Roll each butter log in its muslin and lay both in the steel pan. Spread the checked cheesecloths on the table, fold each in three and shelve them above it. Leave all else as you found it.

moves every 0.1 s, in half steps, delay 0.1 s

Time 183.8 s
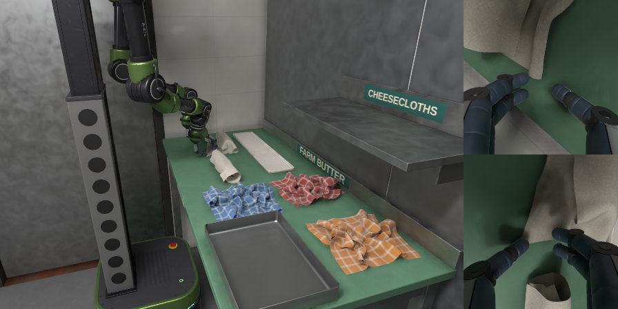C523 R471640599536585539579450536029t500476646i512522646m488523646e427549515 L455640654540587529430550449029t500523645i512477647m488477647e376547609

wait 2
L494496499499502504500
Rt500493501 L494486499495504507500
L496472499490506512500t500510501
L500464500489508517500
Rt500492501 L506468499486510522500t500496499
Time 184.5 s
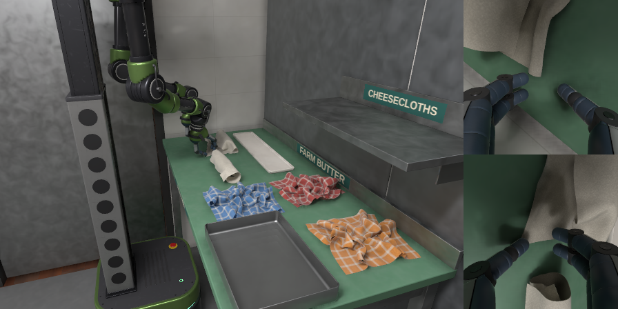C523 R471640599536585539579450536029t500476645i512522646m488523646e427549515 L454639654538589526428546449038t500532647i512477647m488477647e377547609

L511482495487510523500t500492499
L522494487485510526500t500492499
L532500478485510526500t500495499
Rt500493502 L541502472483510526500
L543504472483510526500
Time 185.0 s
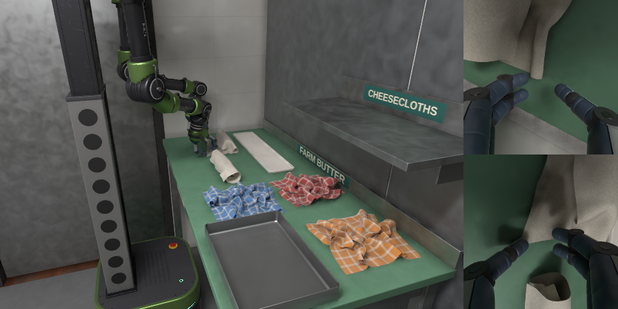C523 R471640599536585539579450536029t500476645i512522646m488523646e427549515 L457635652524596515418528451031t500526646i512477647m488477647e386549614

L536506476485510526500t500499500
L525508482487510523500
L512518489488508521500
L505528493490504519500
L502532498491502516500
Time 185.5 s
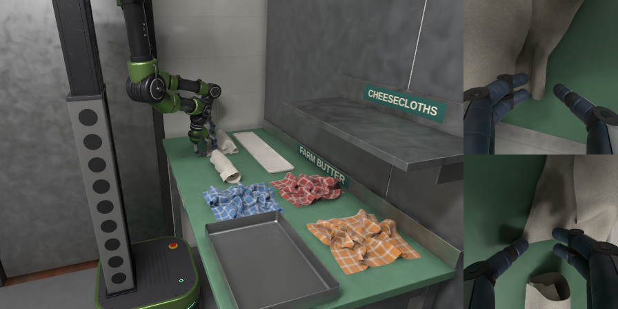C523 R471640599536585539579451536029t500476645i512522646m488523646e427549515 L463637648507600504411507455030t500524645i512477647m488477647e402548622

L502528498494502512500
L502518500
hold
hold
L498500498
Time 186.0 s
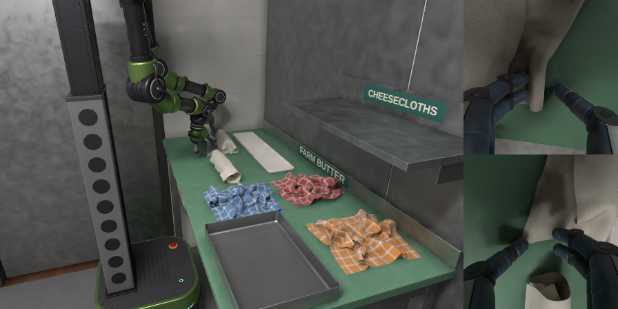C523 R471640599536585539579451536029t500476645i512522646m488523646e427549515 L464643647498600499410498456030t500524645i512477647m488477647e410547625

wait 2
L495498497
L491498496
L485498495
L480500494
L476500493
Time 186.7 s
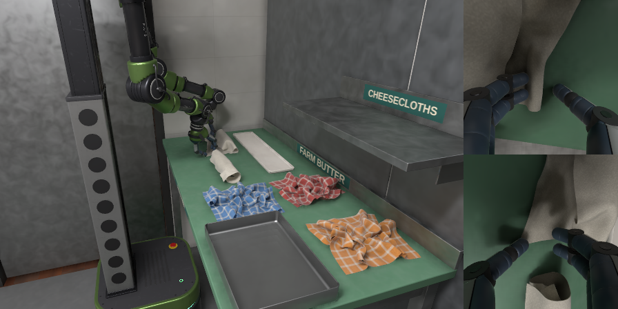C523 R471640599536585539579451536029t500476645i512522646m488523646e427549515 L463643647499600499410498456030t500524645i512477647m488477647e409547625

L475500491
L475498491
L476498493
L476498493
L474500494
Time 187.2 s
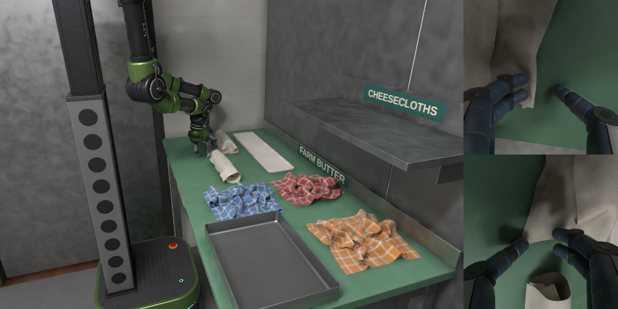C523 R471640599536585539579450536029t500476645i512522646m488523646e427549515 L458643646499600500410499456030t500524645i512477647m488477647e404548623

L475500491
L476500493
L474500492
L476500493
L474500494
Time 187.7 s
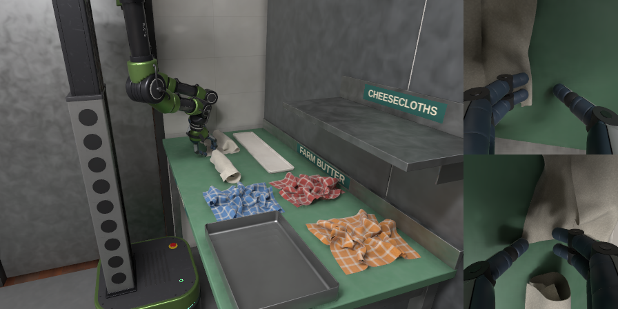C523 R471640599536585539579450536029t500476645i512522646m488523646e427549515 L453643645499600500410499456030t500524645i512476647m488477647e399549621

L476500493i500501500
L476500493
L475500491
L478500493
L482500494
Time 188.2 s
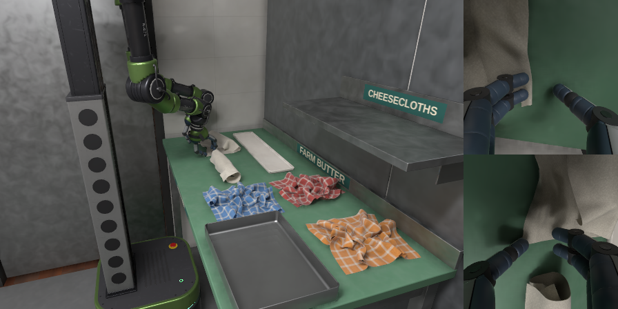C523 R471640599536585539579451536029t500476645i512522646m488523646e427549515 L448643643499600500410499456030t500524645i512477647m488477647e394549618

hold
Li500501499
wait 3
Li500499501
R497498495498502500500t500492502 L498494498
R497488495497502503500 L498486498502498498500
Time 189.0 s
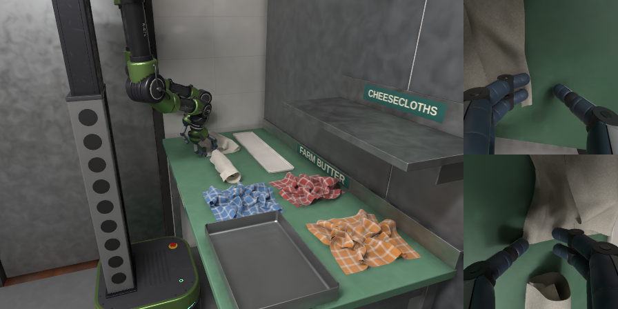C523 R471640599536585539579451536029t500476645i512522646m488523646e427549515 L446643643499600500410499456029t500524645i512478646m488477647e392549618

R497472497493504504500 L498474498503496493500
R500458498491504504500t500495501 L498464498506494488500
R502452498489506505500t500500499i500503500m500503500 L500458498506492488500
R503456493489506507500t500504498 L503458497506492488500
R505462487487508507500t500502498i500505500m500504500 L513462495506494488500
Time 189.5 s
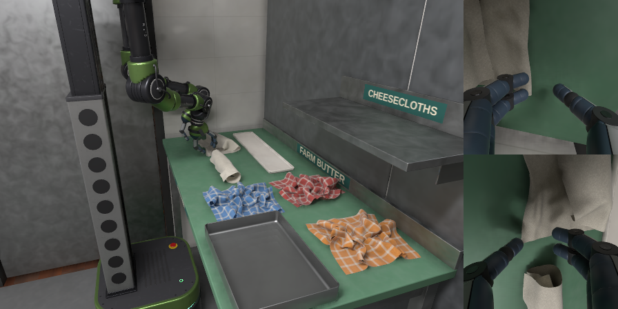C523 R471634599534588533581454536037t500469647i512523646m488523647e427549515 L446637643504600502412504454030t500524645i512477647m488477647e387549615

R511466477487508507500t500501499i500503500 L525464494506494488500
R515468466487508507500t500498500i500504500m500504500 L535468492506494490500
R521472456489508507500t500498500i500503500 L547468491506494490500
R525478445489508507500t500496500i500505500m500505500 L557472489506494490500
R527482439487508507500 L565474488506494488500
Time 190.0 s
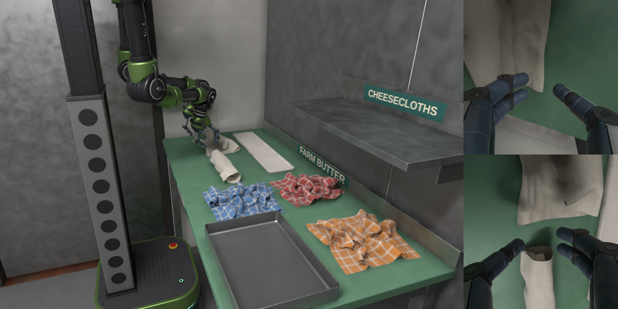C523 R473627593531592524586462535041t500470646i512528646m488528647e427549515 L452630642511599507415513450030t500524645i512477647m488477647e384549614

R527486439487508507500t500497500i500503500m500504500 L565480488506494490500
R525490445491506506500t500498500i500502500m500502500 L557484489504494491500
R517496459493504504500 L541490491
L521494495501498496500
L507498496
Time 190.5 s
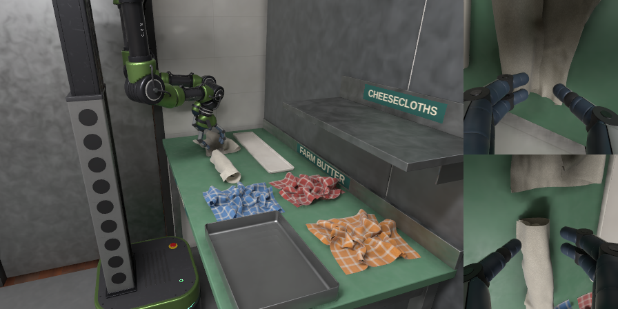C523 R479625581527595516589469534049t500466645i512533646m488533647e426549513 L465626640517598511418520447030t500524645i512477647m488477647e389549617

hold
hold
hold
hold
R502500489t500498500i500502500m500502500 L504498499
